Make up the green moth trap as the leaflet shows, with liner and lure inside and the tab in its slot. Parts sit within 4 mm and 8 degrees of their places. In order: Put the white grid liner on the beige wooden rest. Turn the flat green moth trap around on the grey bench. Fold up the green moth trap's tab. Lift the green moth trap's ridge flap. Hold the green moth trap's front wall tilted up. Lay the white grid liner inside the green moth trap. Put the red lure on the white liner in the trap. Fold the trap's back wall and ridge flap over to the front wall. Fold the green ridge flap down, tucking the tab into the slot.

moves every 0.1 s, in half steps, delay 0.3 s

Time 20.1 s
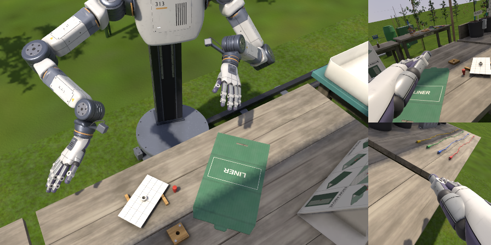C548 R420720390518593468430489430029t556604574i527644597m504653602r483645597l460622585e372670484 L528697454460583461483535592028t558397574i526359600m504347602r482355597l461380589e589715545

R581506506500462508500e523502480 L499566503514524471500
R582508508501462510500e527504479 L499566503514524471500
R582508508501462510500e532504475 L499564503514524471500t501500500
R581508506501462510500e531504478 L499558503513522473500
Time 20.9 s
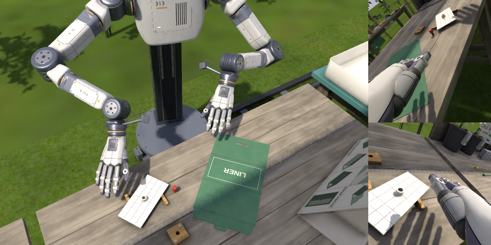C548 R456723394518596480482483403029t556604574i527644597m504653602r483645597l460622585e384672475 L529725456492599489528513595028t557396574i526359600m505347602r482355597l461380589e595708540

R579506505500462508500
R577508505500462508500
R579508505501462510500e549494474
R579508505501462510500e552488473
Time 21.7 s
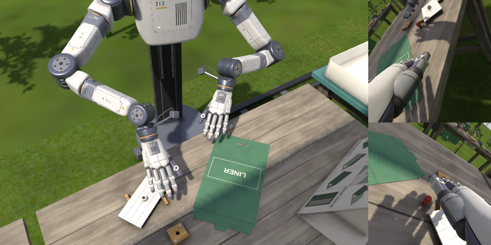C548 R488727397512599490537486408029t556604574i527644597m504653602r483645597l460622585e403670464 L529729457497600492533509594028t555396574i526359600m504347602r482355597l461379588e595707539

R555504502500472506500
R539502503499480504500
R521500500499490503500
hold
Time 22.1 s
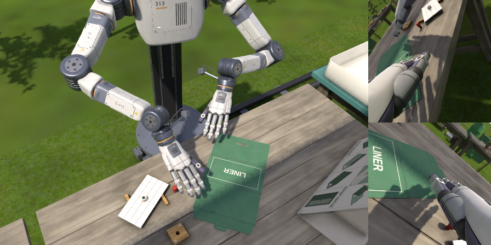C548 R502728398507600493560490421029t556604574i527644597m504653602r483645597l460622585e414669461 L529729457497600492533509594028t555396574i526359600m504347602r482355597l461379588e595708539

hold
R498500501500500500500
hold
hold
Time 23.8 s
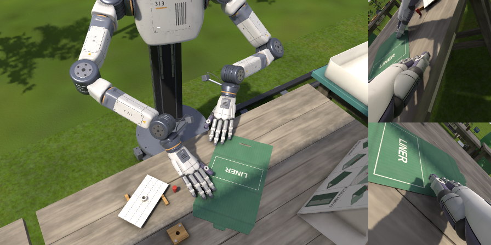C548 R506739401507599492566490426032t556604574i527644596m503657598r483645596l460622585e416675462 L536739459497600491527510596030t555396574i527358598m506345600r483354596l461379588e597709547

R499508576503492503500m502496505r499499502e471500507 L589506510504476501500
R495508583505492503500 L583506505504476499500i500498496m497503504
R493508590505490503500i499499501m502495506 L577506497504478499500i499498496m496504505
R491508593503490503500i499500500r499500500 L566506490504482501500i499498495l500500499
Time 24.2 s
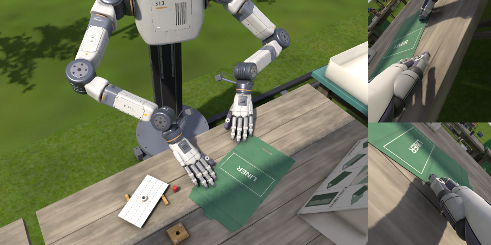C548 R507739414507599492570489429031t556604574i527644596m504656598r483645597l460622585e410675463 L556739462498599490510510599030t555396574i527357598m506345600r482355597l461379587e606702559

R491508593503490503500i500499501m501494507r500499501 L555506483504486501500i500498494m496504505
R492508595505490503500i500499502m501493508 L544506472504490501500i500498496
R494508594505488503500i500499501r501500500e478506511 L534506460504492499500i501500501m497505506l499497496
R497508591505486503500i500499502m502492509r501500500 L520506443504496499500i501500501
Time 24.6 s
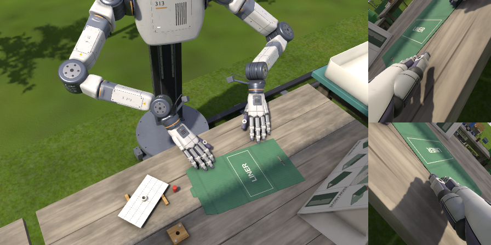C548 R506739429508599492574489433031t556604574i526644596m504656598r481646597l460622585e405677466 L568739461500599489500511599031t555396574i526356596m504345600r482356598l461379588e609699563

R503508583504486505500i500500501m502492509 L508506431504500501500i500502503m498506505r500499500
R506508567504488505500m503491509r500499501 L495506424504504501500i500501502m500506506
R510508551506490505500 L487508424504506501500m501505505
R508510533505492503500i500499500m504491510 L485508438506506500500m502504504
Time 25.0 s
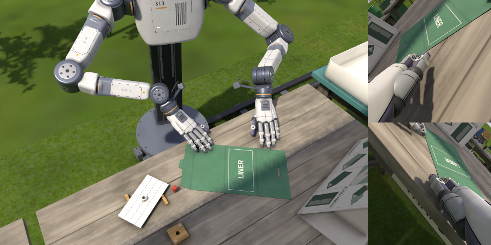C548 R505739447509599493579489439031t556604574i527644597m503655599r482646597l460622585e399679469 L573739452501599489496511599031t555396574i527356595m502345601r482356598l461380588e608699558

R506510519m504491509 L486508456506506500500
R503510510504496505500i500498502 L491508478i500500499m503504505
Ri500501498m504491509 L495508491i500501500m503504505
Rm504491509 Lm504505506
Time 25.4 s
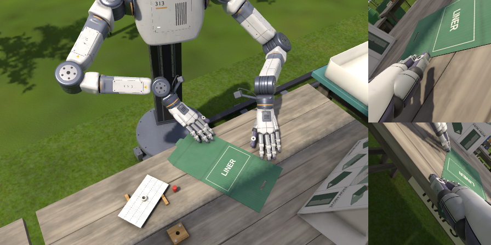C548 R506739456510599493582488444030t556604574i526643598m503654601r482645598l460622585e399681470 L572738439500599490500510599030t555396574i527356596m502347601r482355598l461379588e603702546

Ri501502496m505491509 Li500500501
Ri501502496
Ri501502496 Lm504505505
Ri500502495m505491510 L498506501
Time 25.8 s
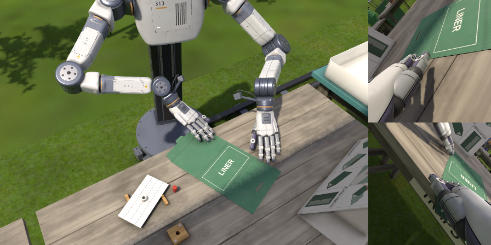C548 R507738456510599493582488444029t556604574i526642599m503653602r482645598l460622585e400682470 L571738437500599489500511599030t555396574i527356596m503346602r482355598l460379588e602702543

R499508503 L498502501i500500499
R498504501i500502496m505491509 L500496500i500501500
R498494501i500501500 L500488500m503505506
R497482499i500500502 L500480500
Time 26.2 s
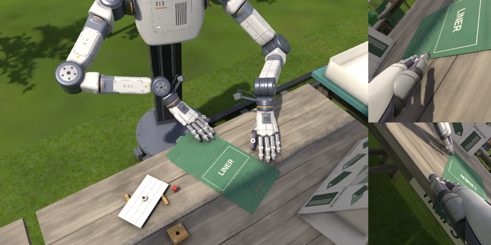C548 R507738456510599493582488444029t556604574i527643596m504653602r482645598l460622585e399682470 L571738437500599490500510599029t555396574i527356597m504347602r482355598l460379588e602702543

R497470499 L500470500
R497458499e502466487 L500460500i500499500m500499499
R499456498m498504497e500466487 L500460500500500500500m498496495
R500464500m496508493 L500470500m498495495
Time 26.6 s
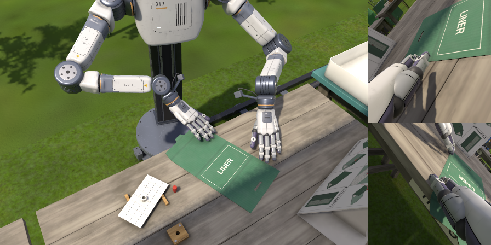C548 R507736456508599494582490444027t556604574i527644596m508647608r482645598l460622585e399680469 L571736438500600491501509600027t555396574i527357597m507351607r482355598l460379588e602701542

R500478500m496507493 L502484499
R500490500m498504496 Li500499499m499499499
Rm499502497
Rm500501499
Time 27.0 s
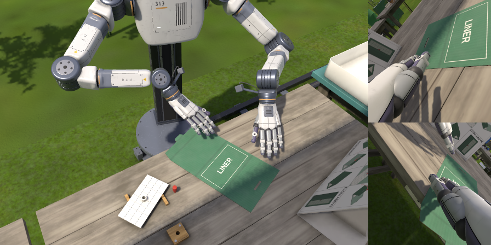C548 R506728456507600495583491445029t556604574i527644597m505652604r482645598l460622585e399674467 L571728438500600491501509600030t555396574i527356597m505346602r482355598l460379588e604699541

Li500499499
R500498500 L498498501
R500490500m500500499e500490500 L498490501e502488499
R500474500m500499500e500472500 L500474500e502470499
R500458500m500500499e500458500 L500458500e502456499
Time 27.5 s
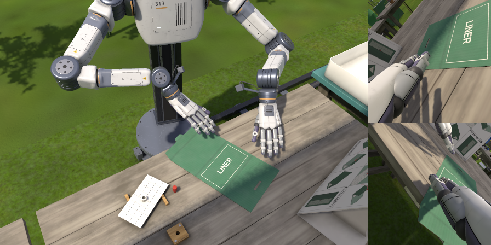C548 R506727456507600495583491445030t556604574i527644597m504654602r482645598l460622585e399674467 L571728438500600492501508600030t555396574i527355595m504347602r482355598l460379588e604698541

R500450500e500452500 L500450500e500454500
R500452500e500454500 L500452500e500456500
R500464500e500460500 L500464500e499460503
R500480500m500500501 L500480500l500501500e499474503
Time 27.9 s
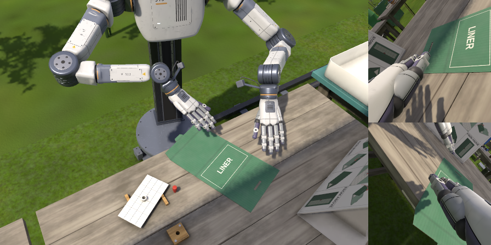C548 R506721456507600495583491445030t556604574i527644597m504653602r482645598l460622585e399669467 L571722438500600492501508600030t555396574i527355595m504347602r482355598l460379587e604693540

hold
hold
Ll499496495
Ll499496495
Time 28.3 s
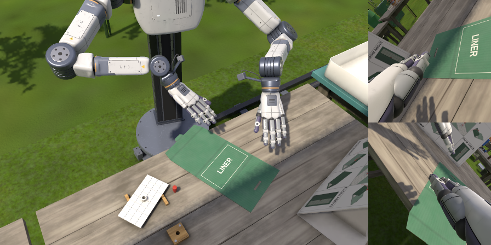C548 R506715456507600495583491445030t556604574i527644597m504654602r482645598l460622585e399661467 L571716438500600492501508600030t555396574i527355595m504347602r482355598l461381590e604685541

hold
Rt501499500i499499501
Rt515487508i497492509m499484513r500496504l500500501
Rt523460525i493482517m499440524r501465521l501486512
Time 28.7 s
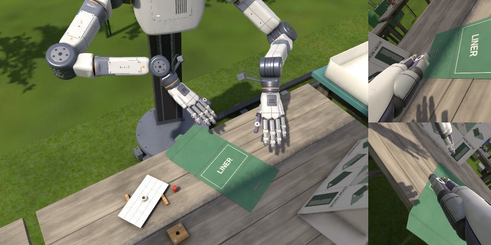C548 R506715456507600495583491445030t556604574i527644597m504653602r482645598l460622585e399661467 L571716438500600492501508600030t555396574i527355595m504347602r482355598l461380589e604686541

Rt508430542i491473521m500402498r505416512l509445518
Rt468411543i492473517m502411463r507404471l517421491
Rt444422527m504451449r506434450l516435463
Rt452451508i498488505m502487468l514471462
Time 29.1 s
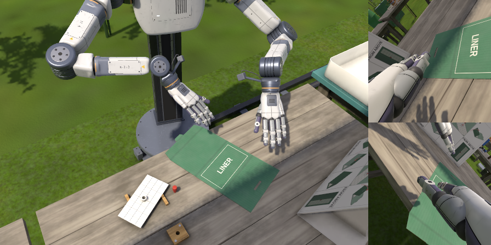C548 R506715456507600495583491445026t577569597i520627613m502593625r484606619l463604599e399661467 L571716438500600492501508600030t555396574i527355595m504347602r482355598l461380589e604686541

Rt472481499m500499490l506496481
Rt487490497m500500497r500500494l502500494
Rm500500499l501501495
Rl500501497
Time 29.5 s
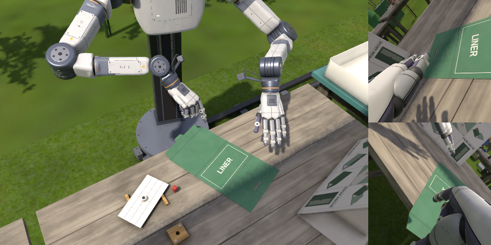C548 R506715456507600495583491445067t522493625i515607623m506544575r490540570l478538564e399661467 L571716438500600492501508600030t555396574i527355595m504347602r482355598l461380589e604686541

Rl500500498
hold
Rt500508502i500492502 L500502500
R493504492503500495500t500517502i500482502 L496506499500504500500
R484510482505500488500t500516501i500483501 L490510501500512500500
R466518466506502479500t500511500i500488500 L479518500500522500500
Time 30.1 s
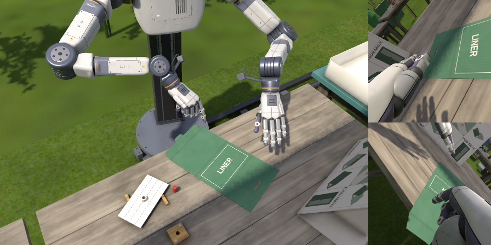C548 R506715456507600495583491445072t515488623i515606624m506544574r490540566l479539560e399661467 L571716438500600492501508600030t555396574i527355595m504347602r482355598l460380588e604686541

R453524456509502470500t500509499i500488500 L471526501500530500500
R445528450511504467500t500513500i500487500 L465534501500534500500
R447526452509504470500t500512500 L462534499498538501500
R464518465506502477500t500504500i500497500m500500499r500500499 L464534499498538501500
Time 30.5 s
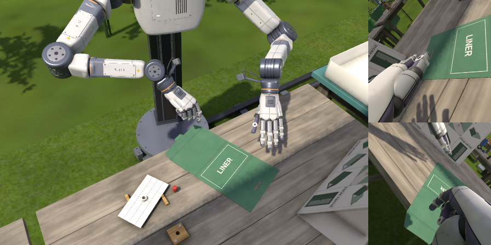C548 R504716453515599498582487444046t516505625i515587625m506544574r490540566l479539560e394662470 L569718438499600492508508599030t555396574i527355595m504347602r482355598l460380588e604686541

R478510477503500484500i500498500m500499500 L466532500500536500500
R493506492502500493500t500502500 L475526500500526500500
R497502497t500499500i500499500 L484518501501518502500
Rt500506499i500494499m500500499l500500499 L490508501501510502500l500498497
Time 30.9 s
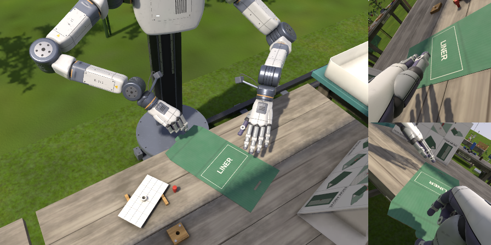C548 R494721444535593504576473441028t515516624i515576625m506544574r490540566l479539560e381662477 L561725437497600491536509593030t555396574i527355595m504347602r482355598l460379588e603686539

Rt500503500i499500500m500501500l501500500 L496502501500504500500
Rt500506499i500496499m500501499l501500500
Rt499500500i500503500m500500501r500500501l500500501 L500500500
hold
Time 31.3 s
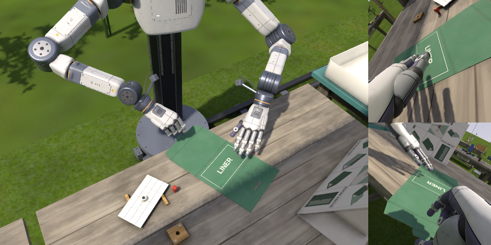C548 R494722443537593504576472441026t515517624i516573625m506543574r490540566l479539559e381662478 L558728438496600492547509588030t555396574i527355595m504347602r482355598l460379588e602687538

Rm500500501
Re497524511
Re496544522
Re498554528
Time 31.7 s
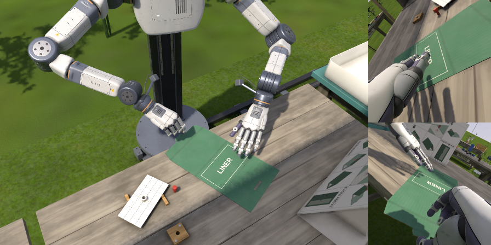C548 R494722443537593504576472441024t515520624i515574625m506543574r490540566l478539560e381662478 L557728438496600492547509588030t555396574i527355595m504347602r482355598l461380588e602687538

Re501554529
Re504558532
R503500501e508560533
Re513560534
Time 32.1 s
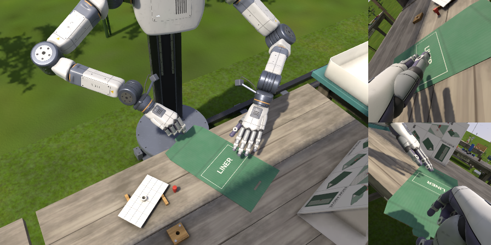C548 R494722443537593504576473441024t515519624i515575625m506543575r490540566l478539560e380668481 L557728438496600492547509588030t555396574i527355595m504347602r482355598l461380588e602687538

Re516560537
Re521562540
Re526564542
Re532564542
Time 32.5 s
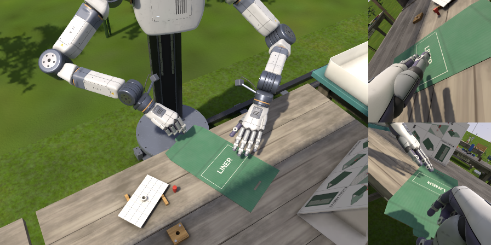C548 R494722443537593504576473441024t515519624i515575625m506543575r490540566l478539560e382683489 L557728438496600492547509588030t555396574i527355595m504347602r482355598l461379588e602687538

Re539564544
Re546564546
Re550560545
R500500500e537540532
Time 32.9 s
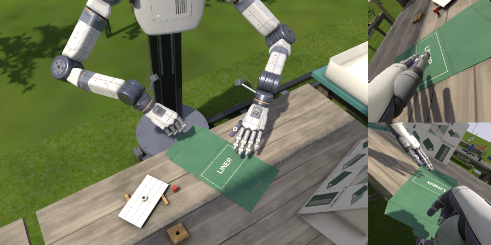C548 R494722443537593504576472441024t515519624i515575625m506543575r490540566l478539560e388696498 L557728438496600492547509588030t555396574i527355595m504347602r482355598l461379588e602687538

Re517518514
hold
hold
hold
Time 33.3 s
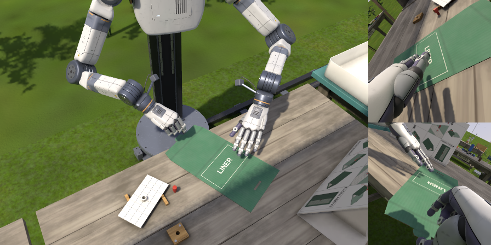C548 R494722443537593504576473441024t515519624i515575625m506543575r490540566l478539560e396704505 L558728438496600492547509588030t555396574i527355595m504347602r482355598l461379588e602687538

R500500500
R500502500 L500506500
R500506500499500498500 L499514503
R497510499497500497500 L497524505
R497512499496500495500 L495532506500502500500
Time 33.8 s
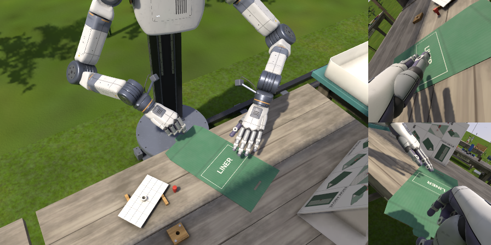C548 R494722443537593504576472441024t515519624i515575625m506543575r490540566l478539560e395704505 L558729438496600492547509588030t555396574i527355595m504347602r482355598l461379588e602687538

R496516499496500495500 L496536508
R498516501496502493500 L499536509
R497516499494502494500 L502530508
R498514501496500495500 L502524508
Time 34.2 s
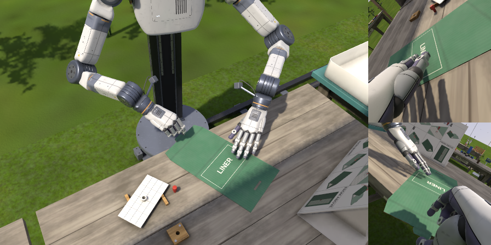C548 R493724443540592502575469442024t515519624i515575625m506543575r490540566l478539560e395705507 L557734439496600492547509588030t555396574i527355595m504347602r482355598l461379588e601689539

R497510499497500497500 L504518507
R497508499497500497500 L504514505r500503503
R499506498 Lr500503503
Lm500504505r500503502
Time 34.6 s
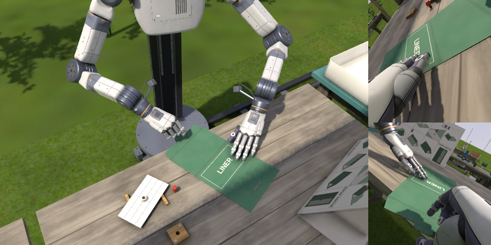C548 R493727443543590499573465442024t515519624i515575625m506543575r490540566l478539560e394706509 L557739440495599491547510587032t555396574i527355595m504344598r482354597l461379588e600690541

Lm500505506r500501500
Ll500501500
L501508504m501506507r500501501
R502504499499500498500 Lm501507508r500500501
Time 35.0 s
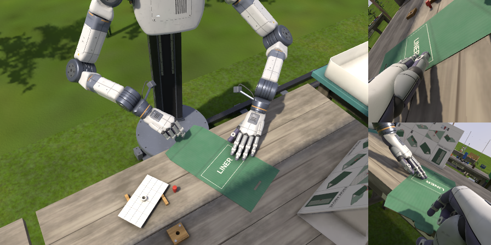C548 R493727442544590498573463442024t515519624i515575625m506543575r490540566l478539560e393706510 L557739440495599490547511587032t555396574i527355595m504343598r482355596l461379587e601690542

R505510496496500493500 Lm501508509l499496495
R509516495493500490500 Lr500502502
R512520492490500488500 Lm501509510r500502502l499496495
R515516489 Lm501509510r500502502
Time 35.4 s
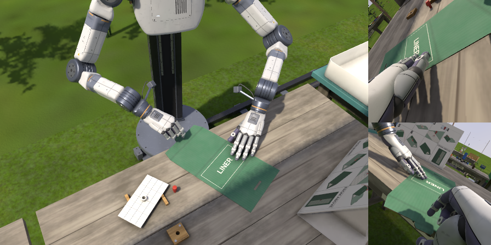C548 R493728442545589497572461443024t515519624i515575625m506543575r490540566l478539560e393706511 L557739440495599490547511587032t555396574i527355595m504344598r482354596l461381590e601691542

R517510486501500502500 Lm501510511r500502502
R517500486510500513500
R513494490520500523500 Lm501511511r500502502
R510488491523500528500 Lm501511511
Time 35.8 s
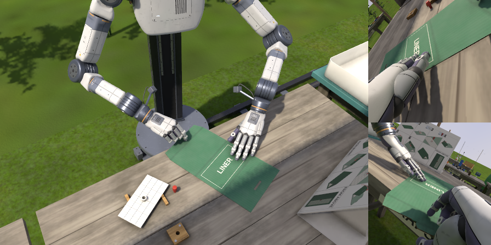C548 R496731440549587494571456444025t515519624i515575625m506543575r490540566l478539560e396708511 L557739440495599490547511587032t555396574i527355595m504344599r482355597l461379588e601691542

R507488489525500532500 Lm501511512r500501502
R510490491525500532500t501502500
R512490490525500532500t501507500i500496500m500500499r500500499l501500499 Lm501511512r500501502
R515492489521500527500t501512498i500492499m500500497r500500497l501500497 Lr500501501
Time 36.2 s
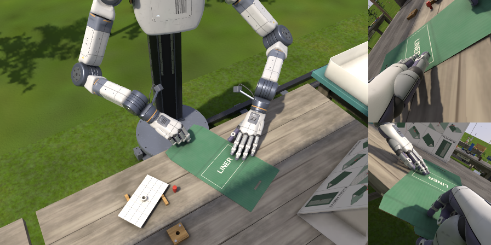C548 R498730439533594508577478440026t514518624i515574625m506543575r490540566l478539560e402705501 L557739440495599490547512587031t555396574i527355595m504345600r482356598l461379588e601690542

R518494484517500520500t501514498i501490499 Lm501511511
R522498483510500512500t501511498i500494499m500500497r500500497l501500497
R524498482t501507499m500500497r500500497l501500497 Lr501500500
R522502485494500495500t501496500i499509501m500500502r500500502l500500502 Lm503511511r501499499
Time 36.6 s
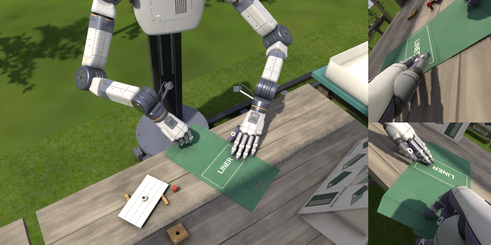C548 R499728438516597520578500438021t515521624i516570624m506543573r490540565l479539558e408702492 L557738440495599489547512587031t555396574i527355595m504346601r482356599l461379588e601690542

R519504486486500483500t501496501m500500502r500500502 Lm504511510
R510510491483500480500t500495501 Lm505511510r500499499
R503510497485500479500t501498501m500500502r500501502l500500502
R500512500490500487500t500501500 Lm505511511
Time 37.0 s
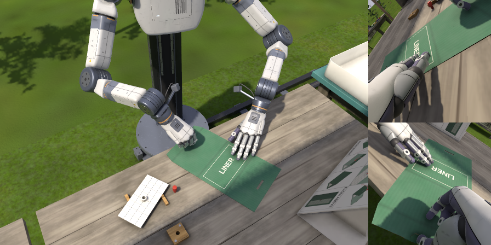C548 R503728434517597519578499438024t515519624i515572625m506543572r490539564l479539558e413701489 L557738440495599489547512588031t555396574i527355595m502346602r483356598l461379588e601691542

Lm506512512
Rt499504499
Lm506511511
Rt499505500 Lm506511511
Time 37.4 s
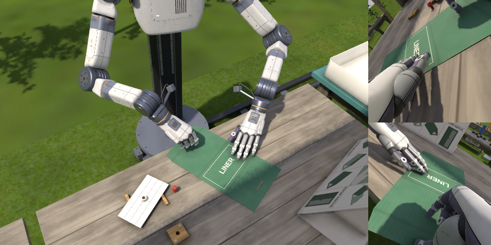C548 R504727434526596512578487439029t516515625i515575625m506543574r490540566l479539560e411703492 L557738440495599489547512588031t555396574i527355595m502347601r483355598l461379588e601691542

Rt499506500
Rt499507500 Lm506511511
Rt498507500
Rt498508500 Lm507511511
Rt498509499
Rt498509499
Rt498510499
hold
Rt498511499
hold
Rt498511499 Lm506512511
R500514500503500501500t498512499
R495512504507500508500
R492508507510500512500t498511498 Ll500501500
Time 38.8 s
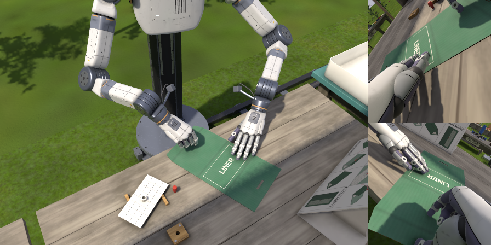C548 R504727434525596513578488438027t516517625i515575625m506543574r490540566l479539560e411703492 L557738440495599489546512588030t555396574i527355595m504347602r483355598l461379588e601691542

R487506510510500512500
R481498514 Lm506511510
R475492520496500495500t499500500 Ll499496495
R474486523489500485500t500494501 L491514511m505511510
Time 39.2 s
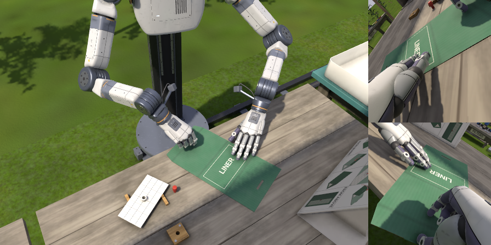C548 R502728435519597518578496438018t515526624i515575625m506543574r490540566l479539560e411702491 L558738440495599489546512588030t555396574i527355595m505347602r483355598l461380589e601691542

R472482523482500476500t501491501 L481514519m504511511
R472482530478498471500 L471512528
R472488544476498470500t501495501 L464512532m503511511
R471494555476500470500 L459512536m503511511
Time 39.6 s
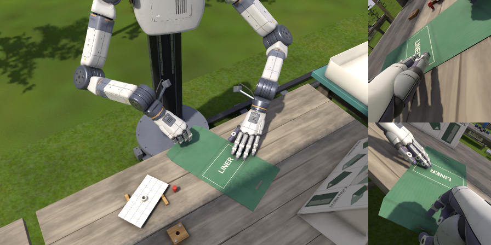C548 R497725440526596512577487438020t514524624i515575625m506543574r490540566l479539560e403703497 L556738441494599489546513588030t555396574i527355595m506347602r483355598l461380588e601691543

R469496562476500470500 L457514536
R467498563477500472500 L457514538m503511511
R469498562478500471500 L459512536
R474500556478500471500 L465512530m503511511
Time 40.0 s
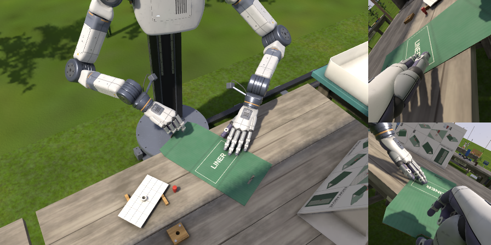C548 R491723449546589497572461443025t515519625i515575625m506543574r490540566l479539560e389705514 L549738447495599489546513588030t555396574i527355595m506347602r483355598l461379588e600693546

R479502548482498474500e440462542 L476512522m503511511
R482502543482498476500e442452516 L486514515
R484510528486500483500e464468513 L492514509
R489516512490502487500e494500529
